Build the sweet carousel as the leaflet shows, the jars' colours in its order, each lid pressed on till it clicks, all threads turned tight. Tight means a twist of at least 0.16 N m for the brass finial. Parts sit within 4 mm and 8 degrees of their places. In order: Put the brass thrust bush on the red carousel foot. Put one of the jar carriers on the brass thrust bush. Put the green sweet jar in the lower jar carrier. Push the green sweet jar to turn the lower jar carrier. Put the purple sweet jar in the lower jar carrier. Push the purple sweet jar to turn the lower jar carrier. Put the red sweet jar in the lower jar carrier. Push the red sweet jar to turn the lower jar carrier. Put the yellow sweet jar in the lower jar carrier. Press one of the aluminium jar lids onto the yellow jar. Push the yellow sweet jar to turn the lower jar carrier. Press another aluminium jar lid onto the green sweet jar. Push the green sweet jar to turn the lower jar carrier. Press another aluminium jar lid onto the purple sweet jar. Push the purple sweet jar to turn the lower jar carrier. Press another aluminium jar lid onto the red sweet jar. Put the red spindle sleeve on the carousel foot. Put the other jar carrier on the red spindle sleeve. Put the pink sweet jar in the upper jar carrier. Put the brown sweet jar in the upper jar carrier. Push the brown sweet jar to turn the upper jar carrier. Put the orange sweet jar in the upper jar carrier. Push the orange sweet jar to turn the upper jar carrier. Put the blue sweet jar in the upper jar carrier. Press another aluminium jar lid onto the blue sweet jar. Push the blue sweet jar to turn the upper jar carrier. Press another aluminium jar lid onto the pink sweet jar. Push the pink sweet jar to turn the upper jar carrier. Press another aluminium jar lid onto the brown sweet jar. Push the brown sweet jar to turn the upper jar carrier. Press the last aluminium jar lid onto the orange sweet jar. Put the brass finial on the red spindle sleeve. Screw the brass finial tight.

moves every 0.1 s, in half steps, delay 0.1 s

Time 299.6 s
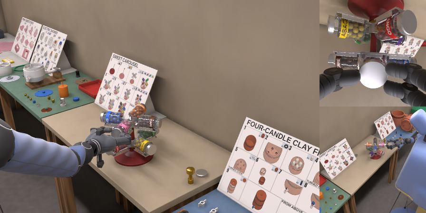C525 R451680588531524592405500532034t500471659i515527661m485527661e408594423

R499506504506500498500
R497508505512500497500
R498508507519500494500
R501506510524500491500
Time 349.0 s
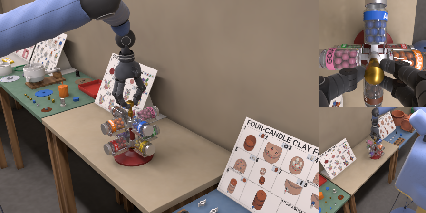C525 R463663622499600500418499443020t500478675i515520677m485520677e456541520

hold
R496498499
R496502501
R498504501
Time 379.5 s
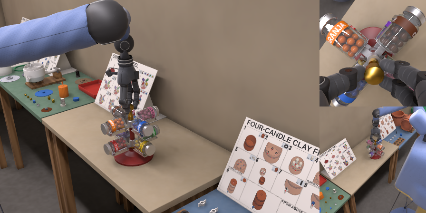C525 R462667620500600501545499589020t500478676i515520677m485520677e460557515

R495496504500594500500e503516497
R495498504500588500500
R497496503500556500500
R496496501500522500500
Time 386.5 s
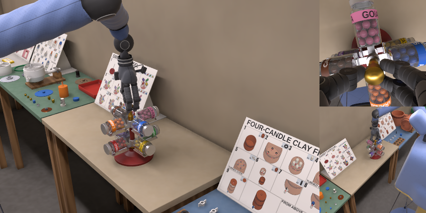C525 R462667622500600499521499402020t500478676i515520677m485521678e457542521

R498496501500594500500e502508499
R498496501500594500500e501504498
R498496501499598498500
R498496501499600498500e507520494
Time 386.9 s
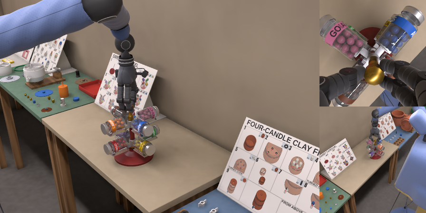C525 R462667621500600499461499408020t500478676i515520677m485521678e457543521

R498496501502602499500
R498496501502602499500e505522490
R498498499500600500500
R498498501500598500500
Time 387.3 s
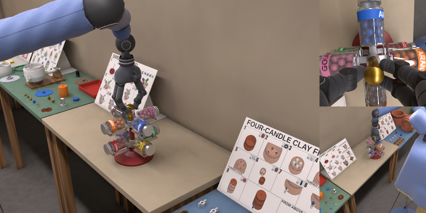C525 R463667621499600499409499459020t500478676i515520677m485521678e458547519

R498496501500598500500e504520493
R498496499499598498500
R496498499499596498500
R496498499500596500500e503518491
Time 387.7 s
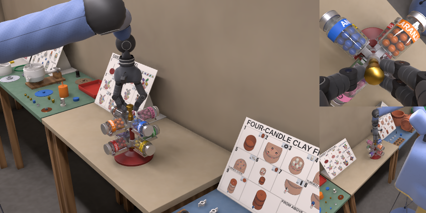C525 R463667621499600500404499529020t500478676i515520677m485521678e459550518

R496496501500598500500
R496496501499598498500
R496498501499596498500e504518493
R496496501500596500500
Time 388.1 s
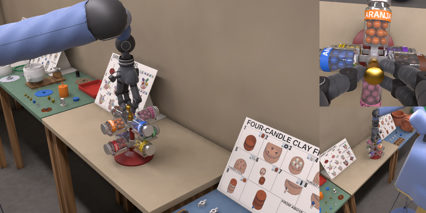C525 R462667620499600500447499585020t500478676i515520677m485521678e460554516

R496496501500598500500e503516495
R496498501500598500500
R496496501499598498500e503514495
R496496501499596498500
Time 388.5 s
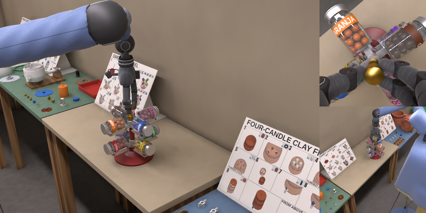C525 R462667620499600501515499599020t500478676i515520677m485521678e460557515

R495498504500596500500e501506498
R496496501500592500500e499496498
R498496501499560498500
R501496498499526498500t500522491i500489495m500478492
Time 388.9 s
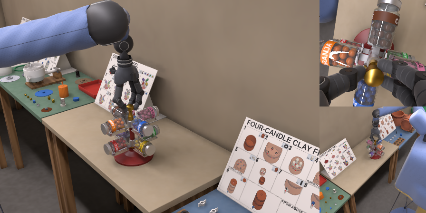C525 R461667621500600501572499570019t500478676i515516677m485523678e461557515

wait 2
R501496496500502500500t500518493i500493497m500482494
Rt500507498i500497499m500493498
Rt500499500i500501500m500501500
Rt500498500i500502500m500502500
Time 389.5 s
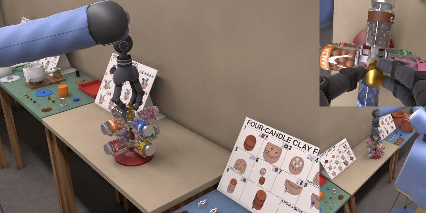C525 R461667621500600501575499566020t500477676i515516677m485524678e461557515

Rt500497500i500503500m500502500
R501498496t500496500i500504500m500503500
Rt500494500i500510500m500504500
Rt500497501i500511501m500502500
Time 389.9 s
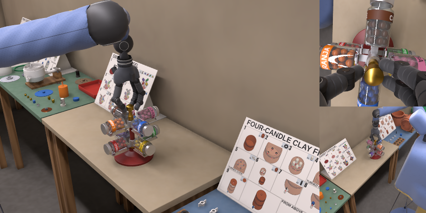C525 R461667621500600501576499565028t500473676i515521677m485527678e461557515

Ri500510501
R496496501i500503501
Rt500499500
R496486501e496480499
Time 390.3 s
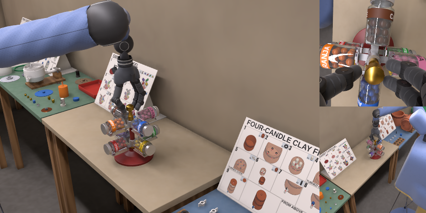C525 R462667621500600501576499565036t500471677i515530678m485528678e460557515

R496472501i500499500e490456501
R496452499e482432501
R491438497t500497500i500502500m500503500e479432492
R475432485t500489500i500511500m500511500e480450475
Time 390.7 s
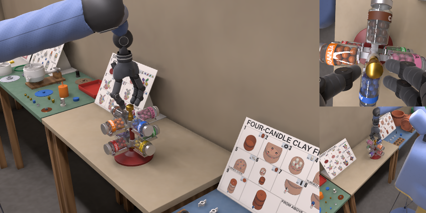C525 R461660620500600501576499565037t500470677i515529678m485528678e458548515

R452436466t500489500i500511500m500512500e482470460
R433442451e482480445
R423446446e480482439
R429456450e474466449
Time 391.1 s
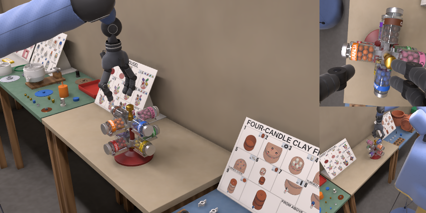C525 R451648612501600501576498565059t500459677i515540678m485540678e454539507

R443464463e469448465
R465478481e477458480
Re491484492
hold
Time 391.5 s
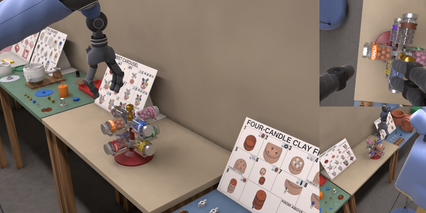C525 R441642606501600501576498566060t500458677i515540678m485541678e448530500

hold
hold
hold
R494496500
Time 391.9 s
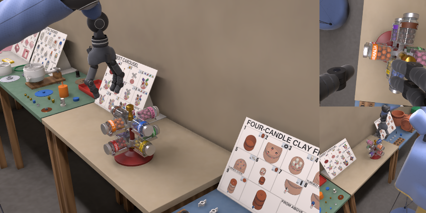C525 R442642606500600501576499565060t500458677i515540678m485541678e448530500

hold
hold
R496498501
hold
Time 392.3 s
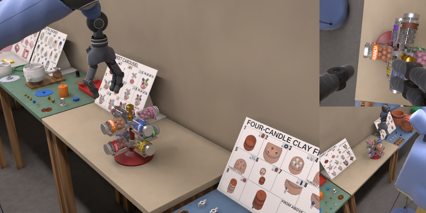C525 R442642606500600501576499565060t500458677i515540678m485541678e448530500

hold
hold
hold
hold
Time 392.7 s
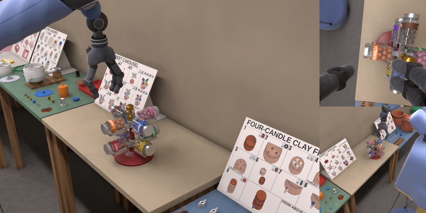C525 R441642606500600501576499565060t500458677i515540678m485541678e448530500

hold
hold
hold
hold
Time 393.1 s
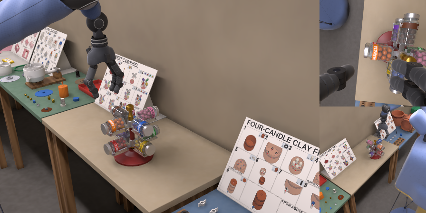C525 R441642606500600501576499565060t500458677i515540678m485541678e448530500

done
